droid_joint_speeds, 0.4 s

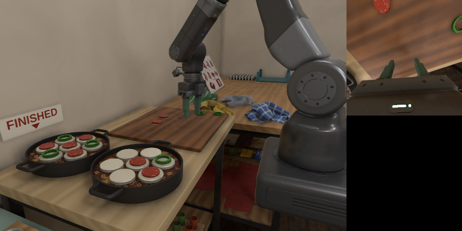R joints 17 37 102 0 41 0, 440 -187 73, 0 1 -100, -31 -95 -1, 55. Torso joints 508. Base. Camera 140 616 320, 41 -87 -29, -91 -42 -1

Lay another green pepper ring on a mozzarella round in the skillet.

[0.46, 0.23, -0.49, 0.00, 0.25, -0.46, 0.50, 0.000, 0.000, 0.000, 0.000]
